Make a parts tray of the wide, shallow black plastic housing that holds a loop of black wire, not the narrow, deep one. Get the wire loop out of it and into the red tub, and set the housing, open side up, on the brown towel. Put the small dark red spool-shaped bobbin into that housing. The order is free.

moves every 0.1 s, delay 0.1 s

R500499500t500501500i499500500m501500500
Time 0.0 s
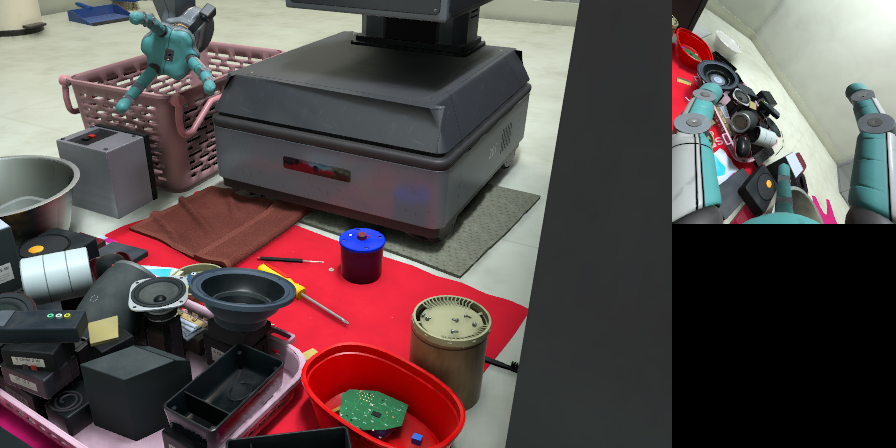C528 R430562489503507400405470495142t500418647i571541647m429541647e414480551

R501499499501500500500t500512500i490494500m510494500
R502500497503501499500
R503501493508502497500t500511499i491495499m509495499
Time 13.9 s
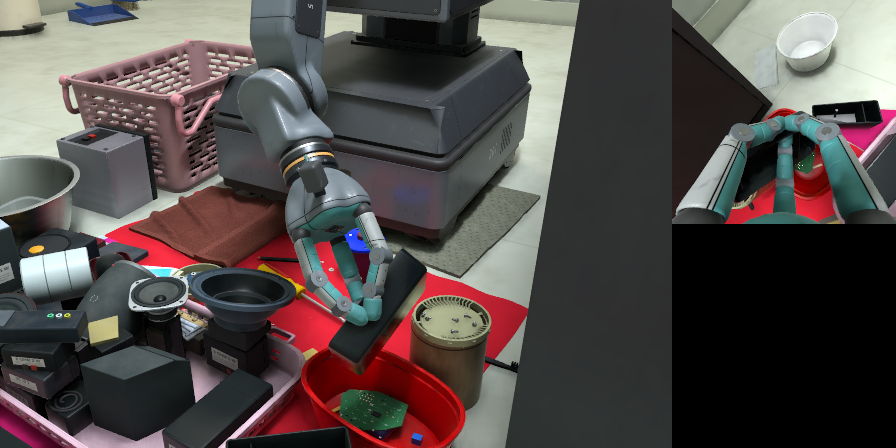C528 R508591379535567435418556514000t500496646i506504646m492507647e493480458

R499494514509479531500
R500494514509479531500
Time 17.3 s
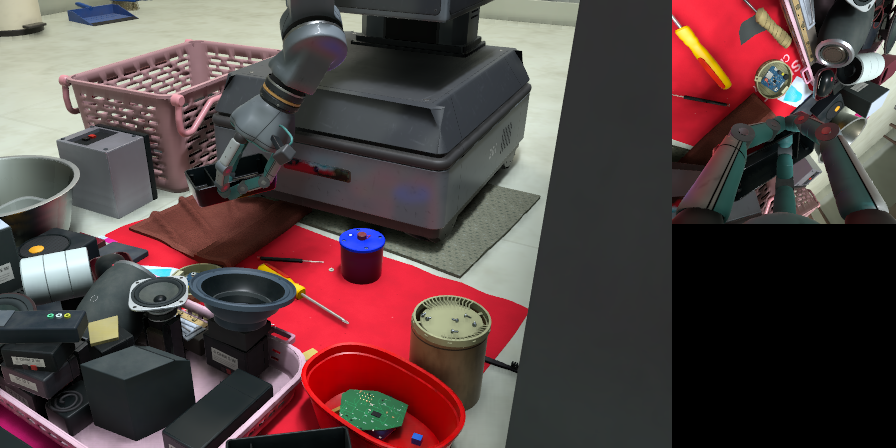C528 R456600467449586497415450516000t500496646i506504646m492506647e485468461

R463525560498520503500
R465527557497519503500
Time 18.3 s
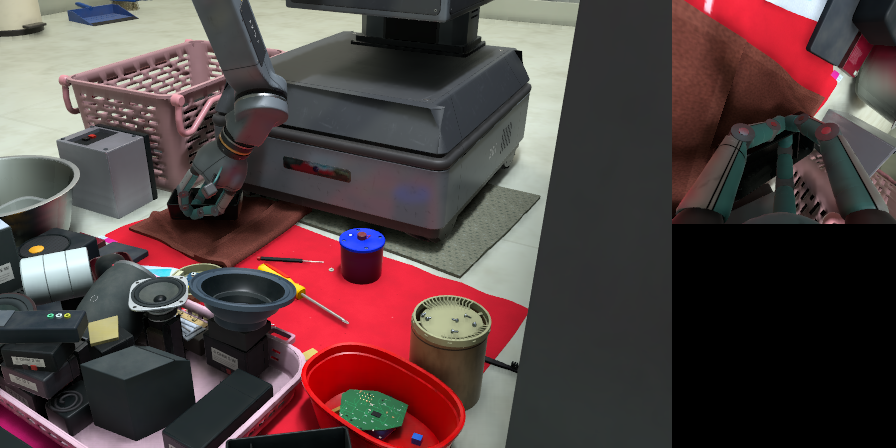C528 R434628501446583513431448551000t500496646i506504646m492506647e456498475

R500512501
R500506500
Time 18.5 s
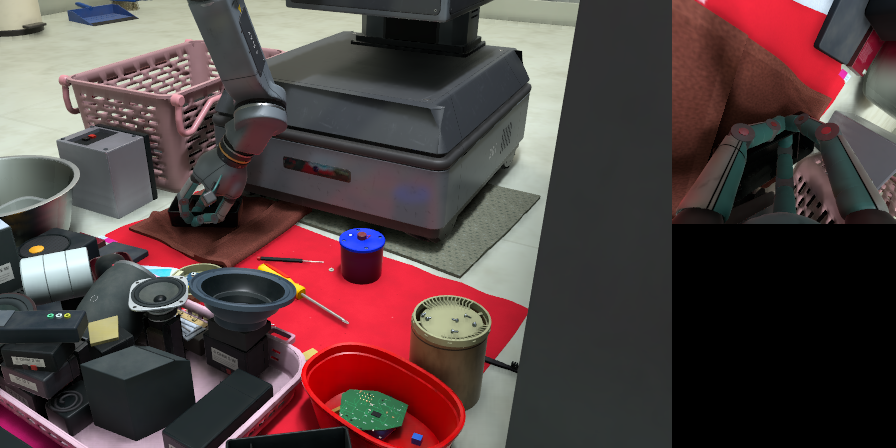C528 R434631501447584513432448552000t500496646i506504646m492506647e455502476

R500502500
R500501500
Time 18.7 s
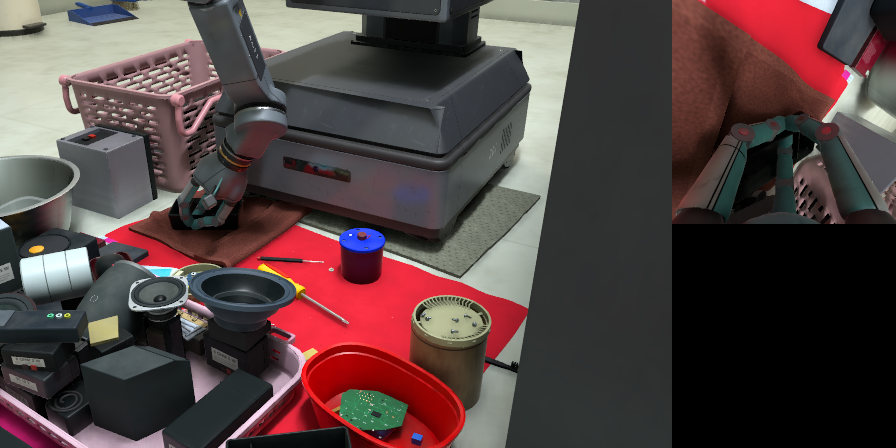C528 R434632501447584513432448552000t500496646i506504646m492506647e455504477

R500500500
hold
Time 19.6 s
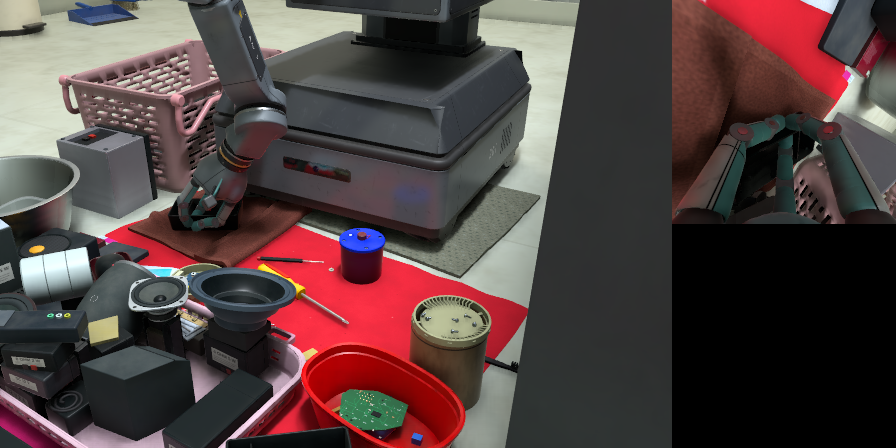C528 R434632501447584513432449552006t500492647i509505646m489509647e455504477

Ri508504500m491503499
Rm497500500
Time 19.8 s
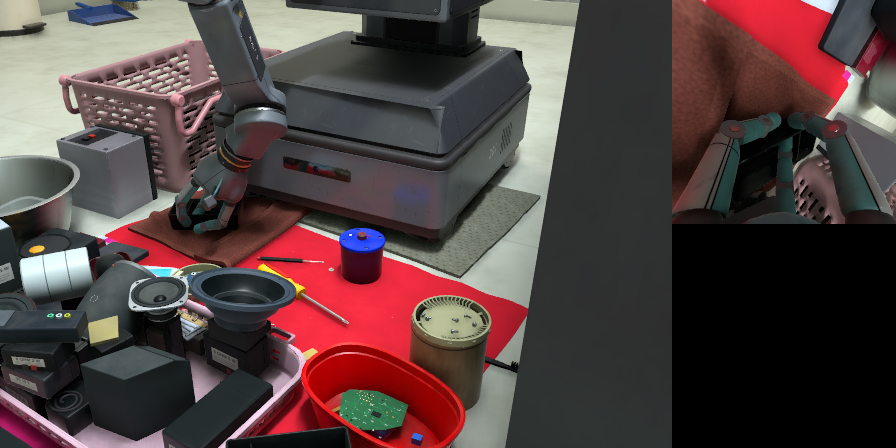C528 R434632501447584513432449552017t500484647i513508646m484511647e455504477

Rm501499500
hold
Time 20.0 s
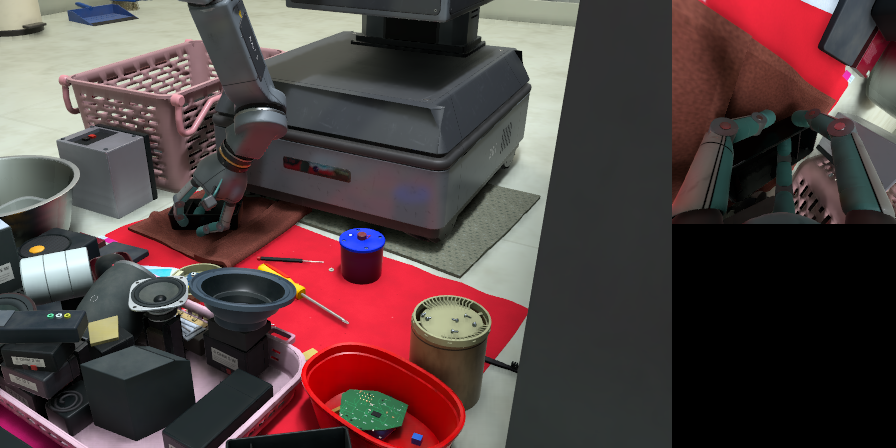C528 R434632501447584513432449552026t500479647i518510646m481511646e455504477

R500497500
R500494500
R501488499
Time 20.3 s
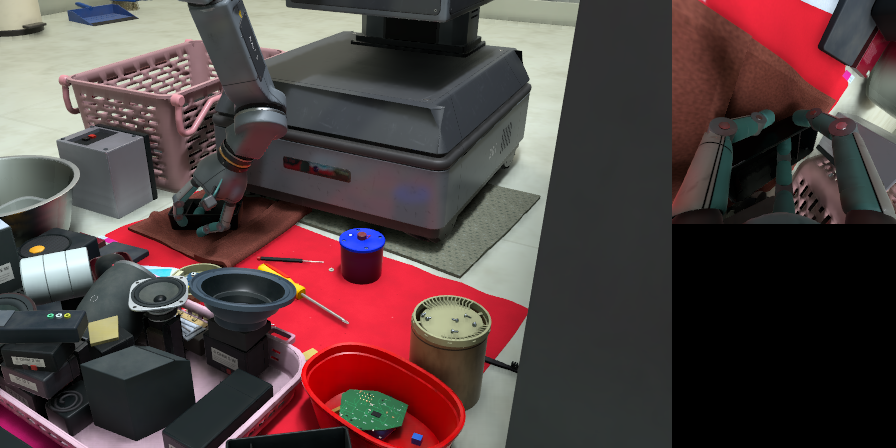C528 R434632501447584513432449552026t500479647i518510646m481511646e455504477

R503480499501499499500
R508470496501497498500
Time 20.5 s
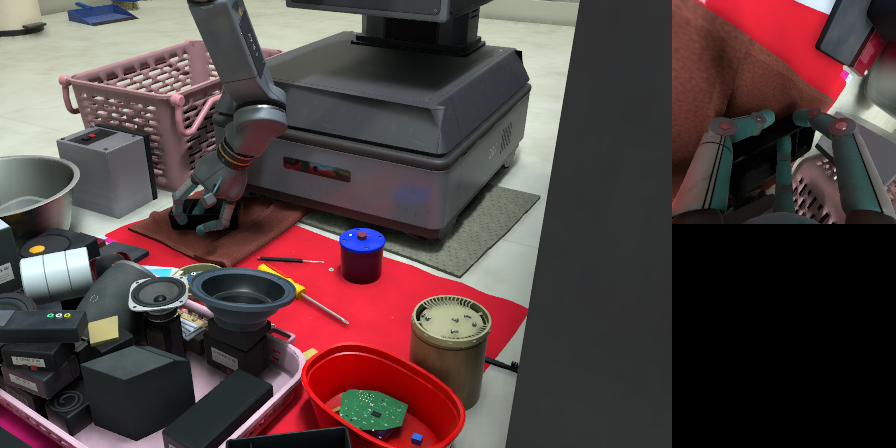C528 R434630501447584513432449552026t500479647i518510646m481511646e455501476

R515462493502494496500
R525458488502489493500
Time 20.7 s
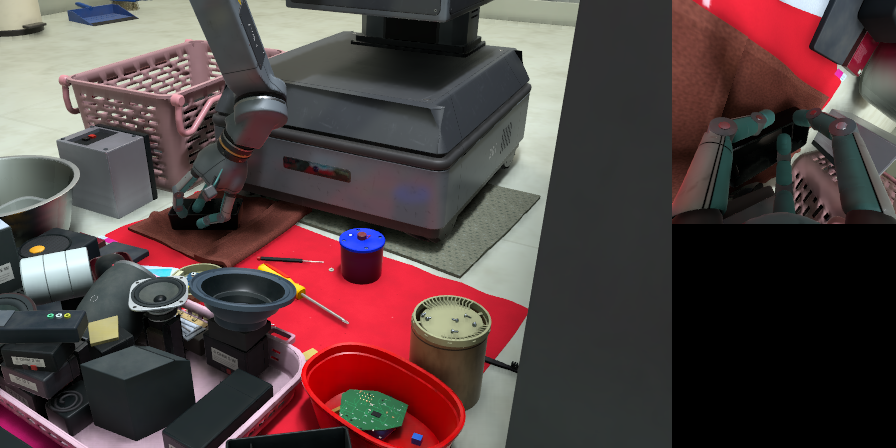C528 R435626501447584512430449550026t500479647i518510646m481511646e455498475

R535458483502484490500
R543461479502479488500
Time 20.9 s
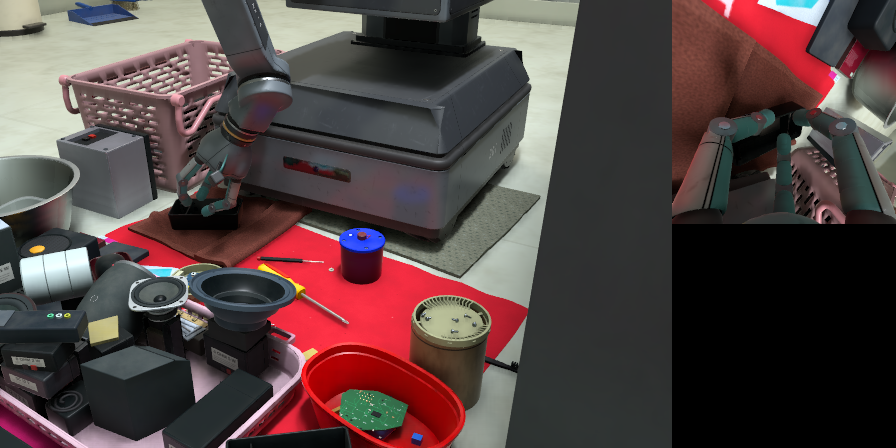C528 R439619499449586511426451546026t500479647i518510646m481511646e457491473

R550466477502474486500
R554470475502471485500
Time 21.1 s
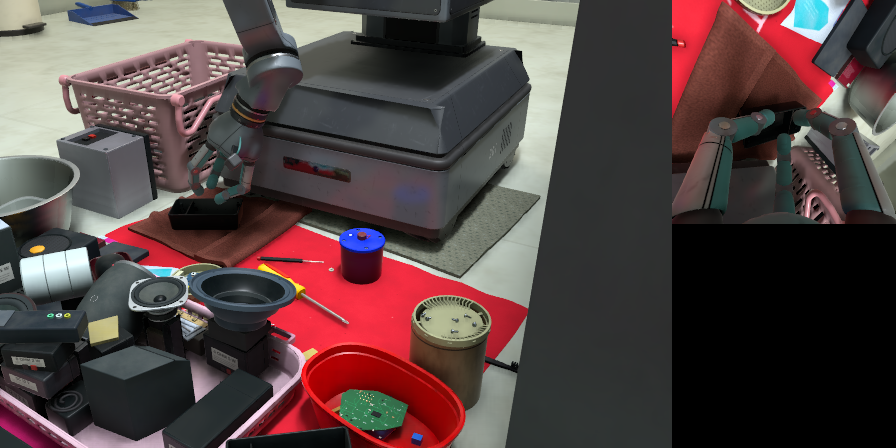C528 R448611495456589505416457533026t500479647i518510646m481511646e464479468

R558475473501469485500
R560480472500470484500
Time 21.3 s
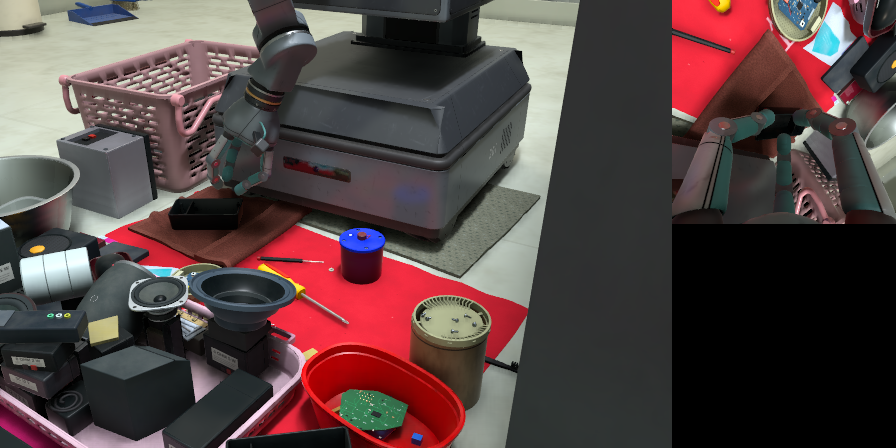C528 R458606490463593499408464517026t500479647i518510646m481511646e470473466

R562487471501470484500
R563494469502471484500
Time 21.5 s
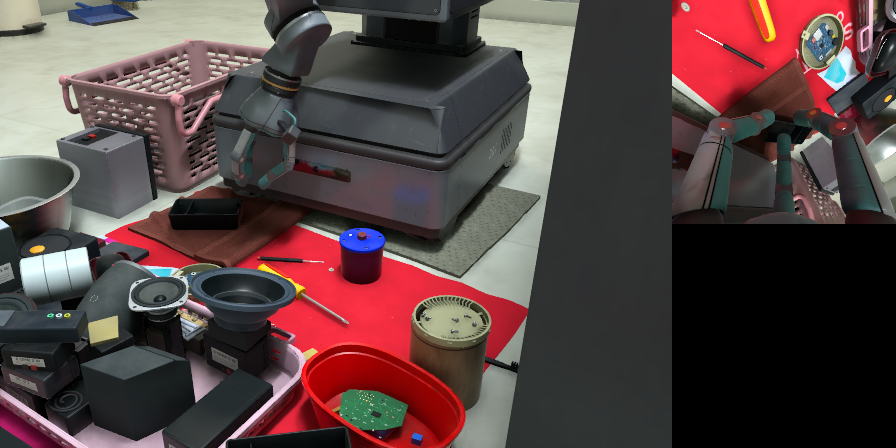C528 R469603486472596494404472500026t500479647i518510646m481511646e477469463

R565500468504472485500
R565506468504473487500
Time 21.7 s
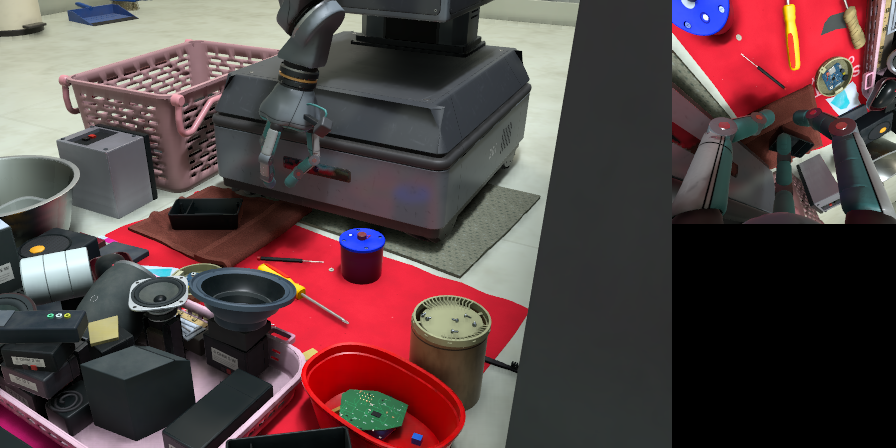C528 R477602482479598492403478487026t500479647i518510646m481511646e481467462

R562510470504473489500
R553513474504476491500
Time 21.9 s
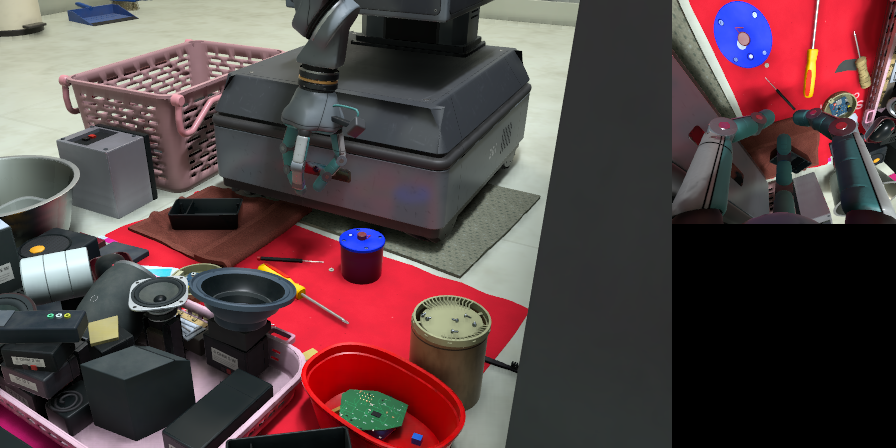C528 R492603476490599492406488467026t500479647i518510646m481511646e496466459

R543515478503480493500
R530514484502486496500
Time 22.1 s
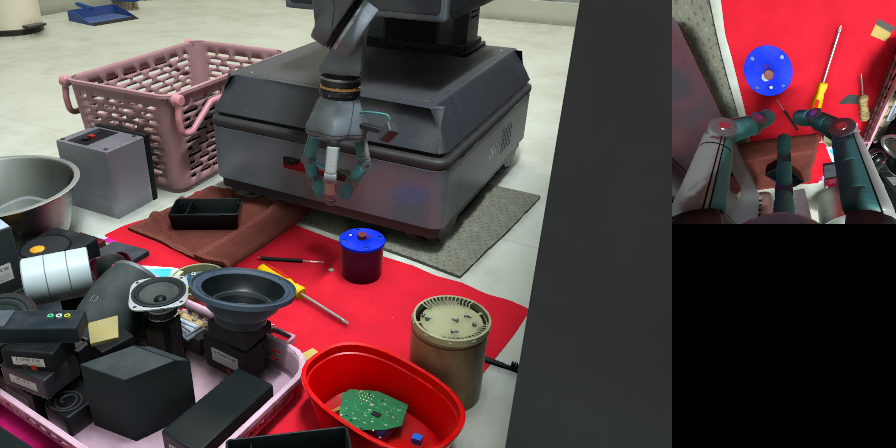C528 R499605473495600493410492456026t500479647i518510646m481511646e500466458

R519511490501491497500
R510507495500495498500
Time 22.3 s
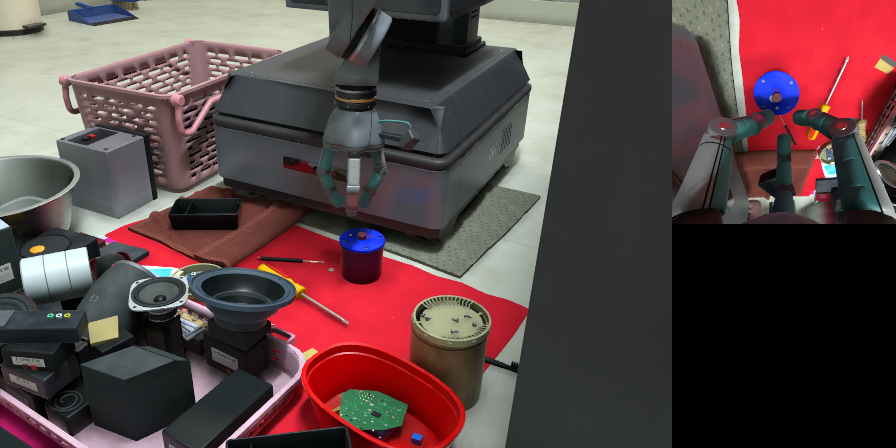C528 R506608469498600495416496446026t500479647i518510646m481511646e507469457

hold
hold
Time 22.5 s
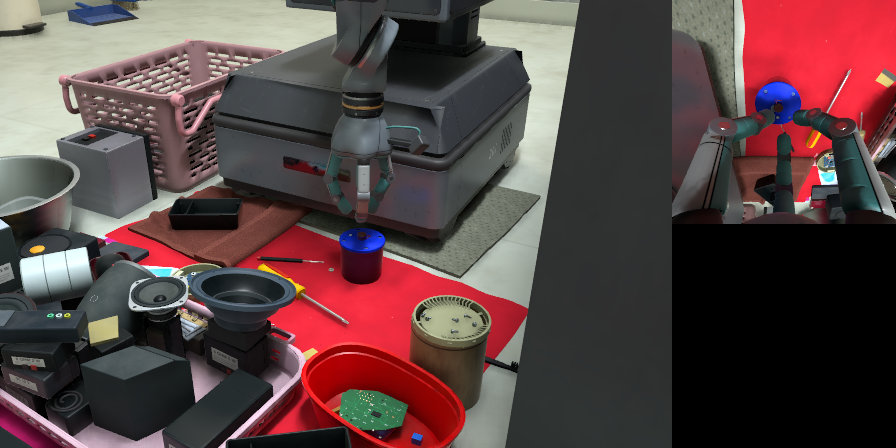C528 R508609469499600495417497444026t500479647i518510646m481511646e507470457

hold
hold
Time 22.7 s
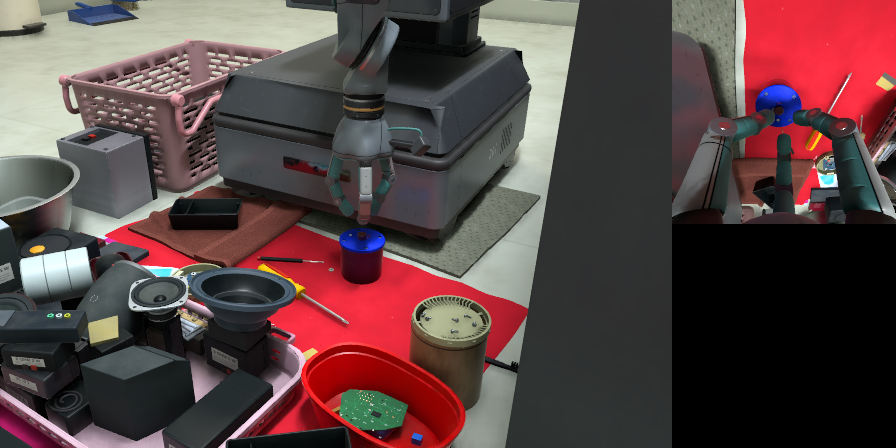C528 R508609469500600495417497444026t500479647i518510646m481511646e507470457

R500503501501501500500
R500508501502503500500
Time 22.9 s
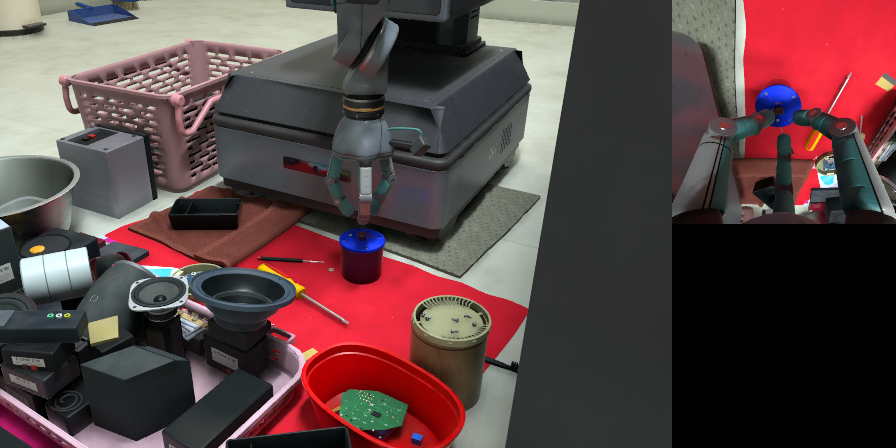C528 R508609469500600495417497444026t500479647i518510646m481511646e507470457

R500515502503506500500
R500520503503507499500
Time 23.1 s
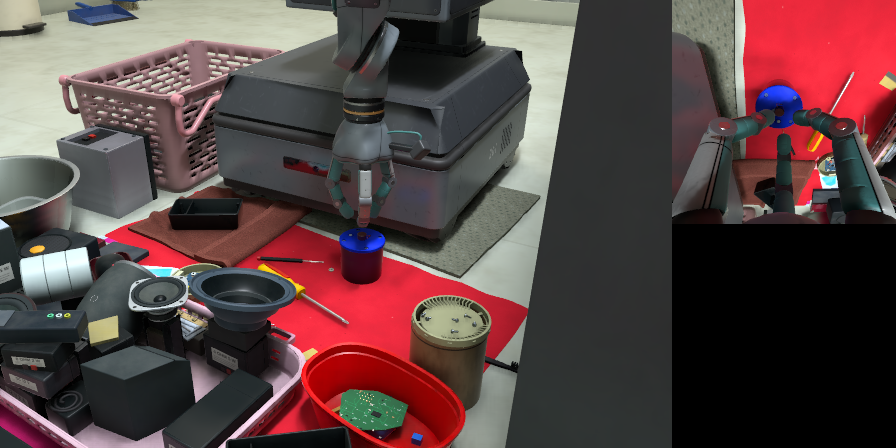C528 R508612469499600497416498446026t500479647i518510646m481511646e508472456

R500521502502506499500
R500518502502504500500
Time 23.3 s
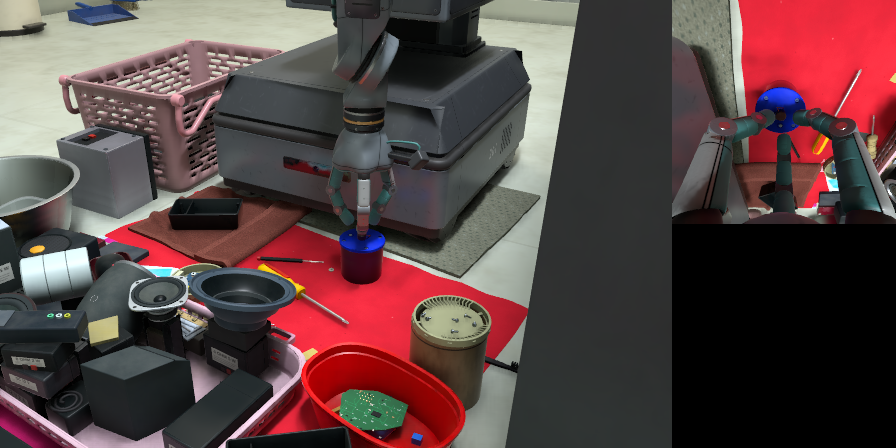C528 R508616470500600499413499450026t500479647i518510646m481511646e507476456

R500512500501502500500
R500508500
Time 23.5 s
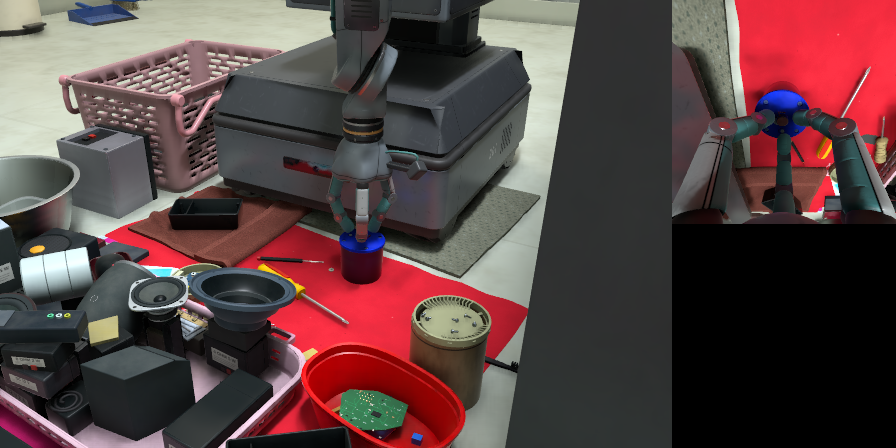C528 R508619470500600500413500451026t500479647i518510646m481511646e507479456

hold
hold
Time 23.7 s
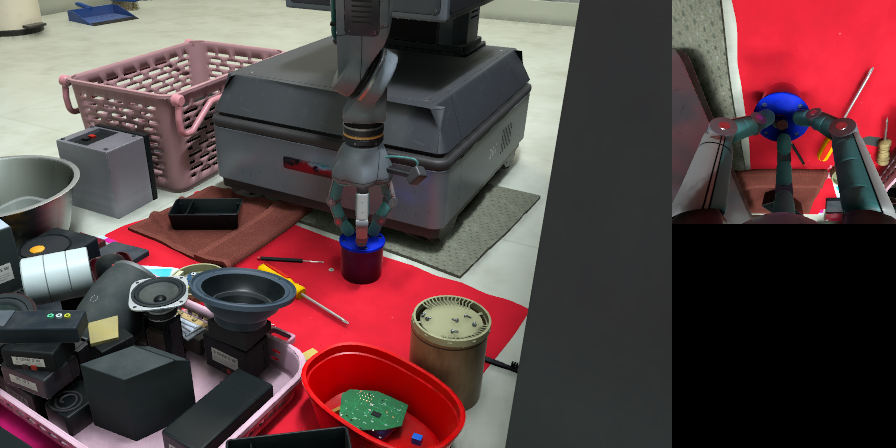C528 R508619470500600500413500451026t500479647i518510646m481511646e507479456

hold
Rt500505500i496498500m504498500
hold
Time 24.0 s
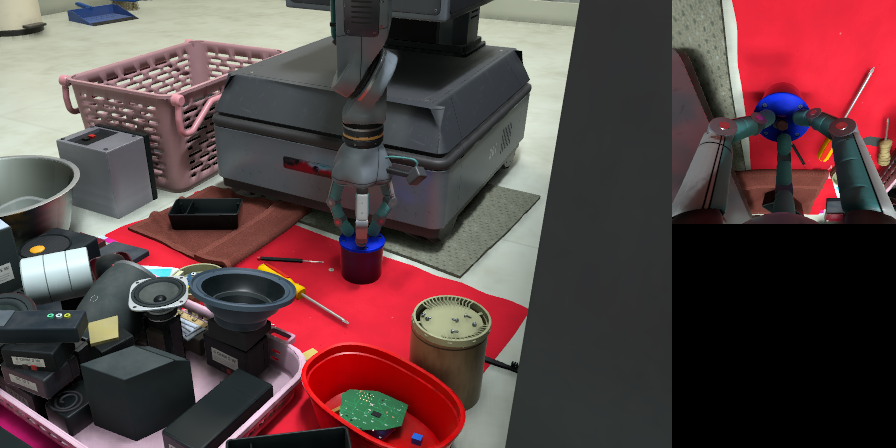C528 R508619470500600500413500451024t500480647i517510646m482511646e507479456

Rt500505500
Rt500505500i496498500m504497500
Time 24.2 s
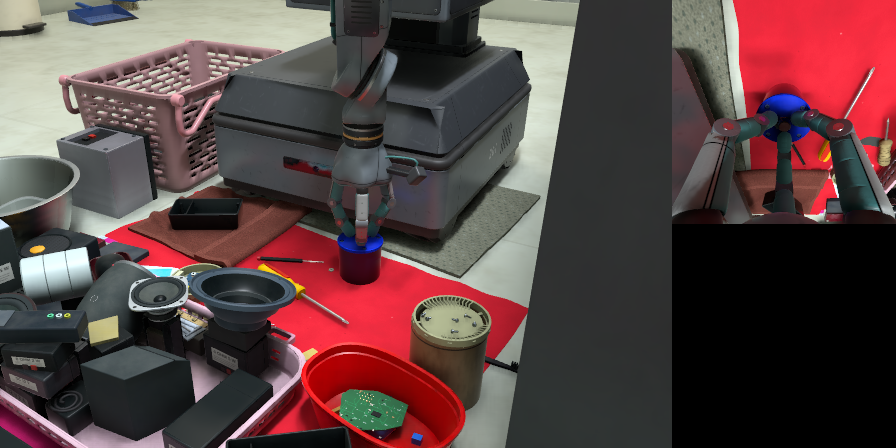C528 R508619470500600500413500451019t500483647i515509646m484510646e507479456

Rt500505500i496498500
Rt500505500i496498500m504497500
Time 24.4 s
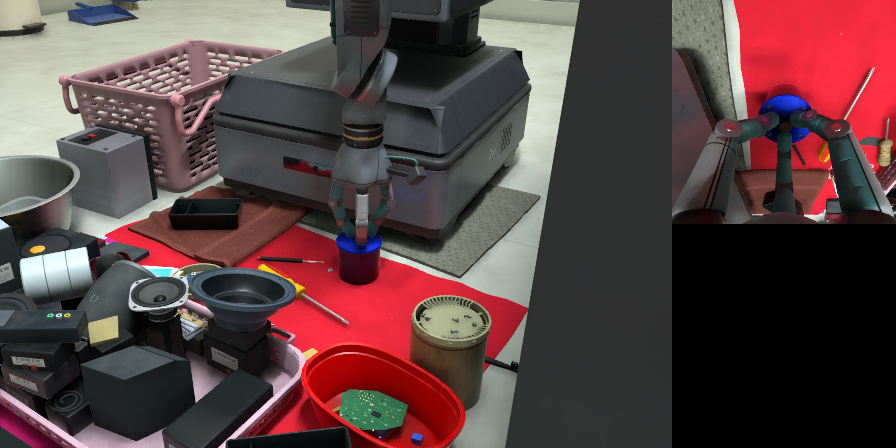C528 R508619470500600500413500451014t500486647i513508647m486508647e507479456

Rt500505500i500499500m500499500
Rt500502499i498499499m502499499
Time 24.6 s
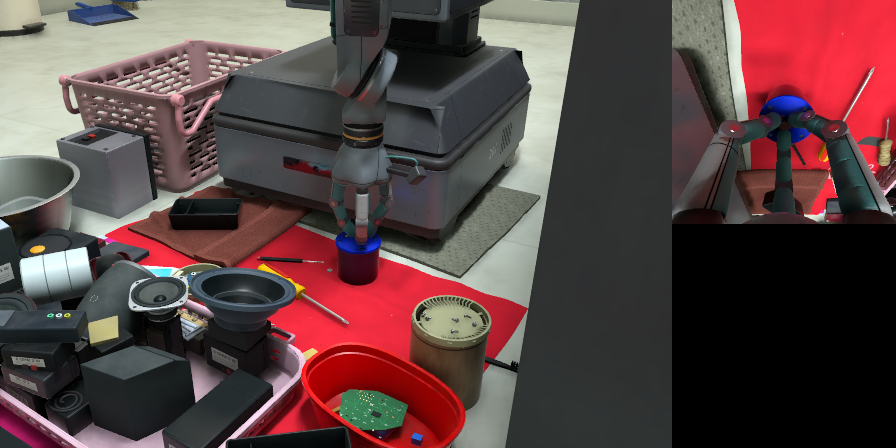C528 R508619470500600500413500451012t500488647i513507647m486507647e507479456

Rt500504497i493496496m506497496
Rt500505497i491495496m508496496
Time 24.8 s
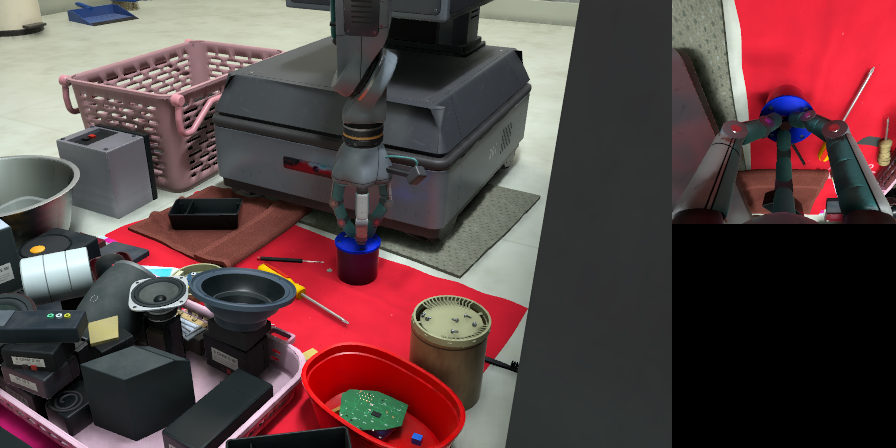C528 R508619470500600500413500451011t500488647i512507647m487507646e507479456

Ri492496496
R500498500i493496497
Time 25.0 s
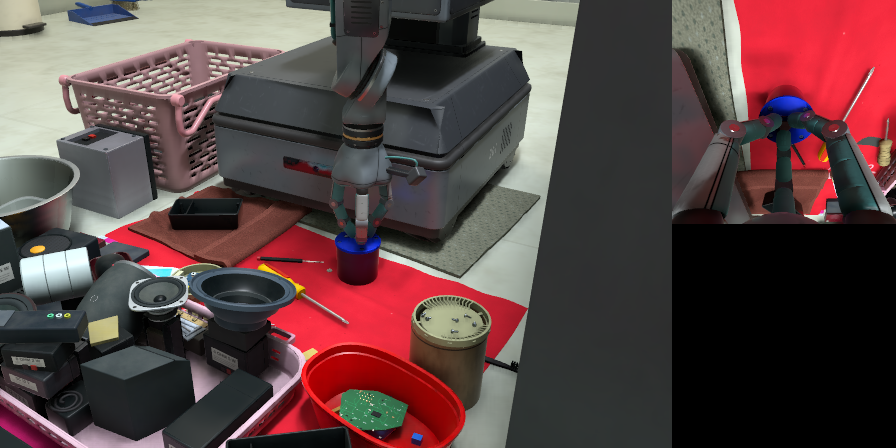C528 R508619469500600500413500451010t500488646i512507646m487507646e507480456

R500495501
R499489501499500500500
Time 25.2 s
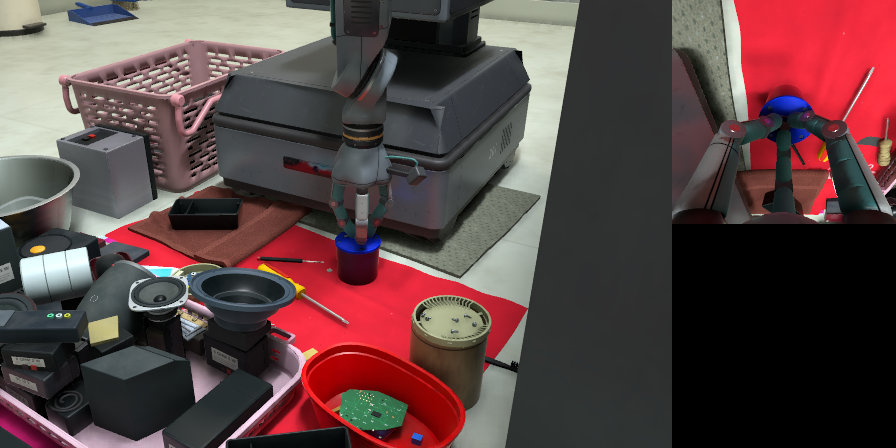C528 R508619470500600500413500451010t500488646i512507646m488507646e507479456

R497482502498500500500
R495475503496500501500
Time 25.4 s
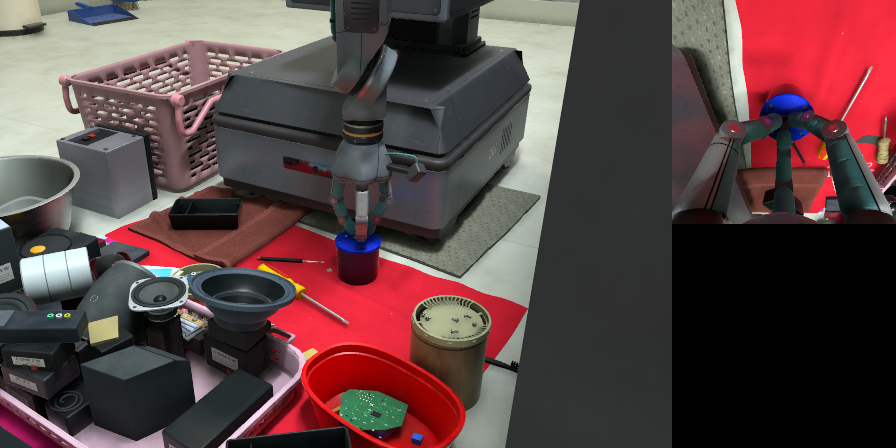C528 R508617470500600499413500451010t500488646i512507647m488507646e507477456

R494472504494500501500
R494475504494500501500
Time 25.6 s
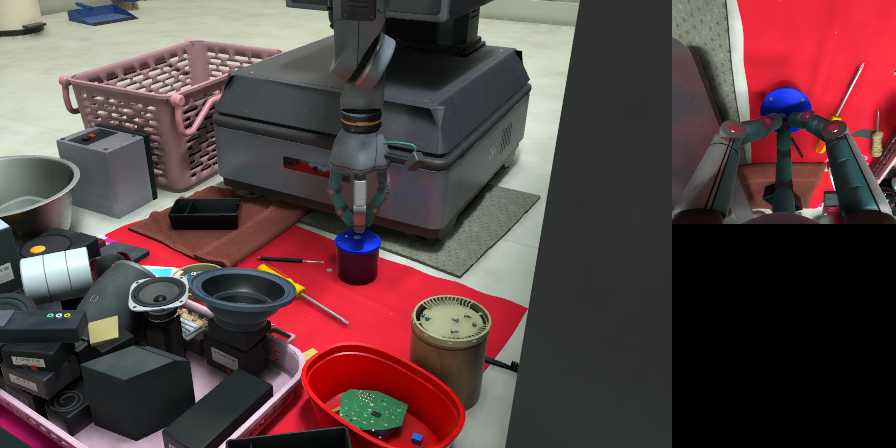C528 R507612470499600496413497451010t500488646i512507647m488507646e506473456

R495481504495500500500
R497489502497500500500
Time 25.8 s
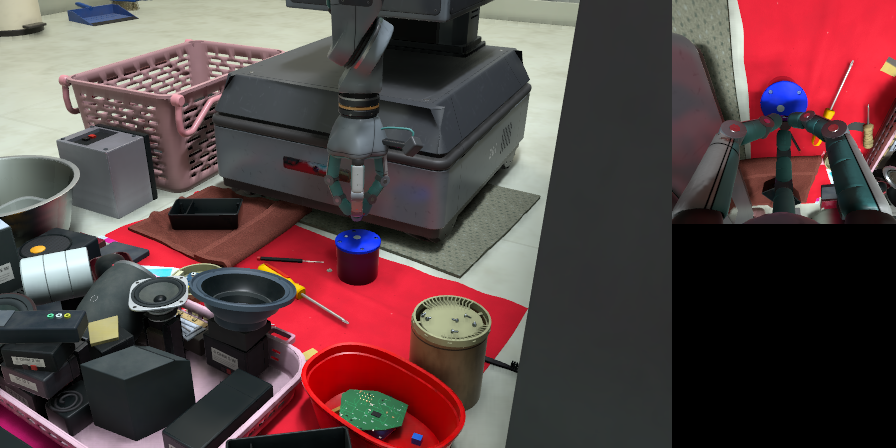C528 R506608471499600492413496452010t500488646i512507647m488507646e504470457

hold
R500498500
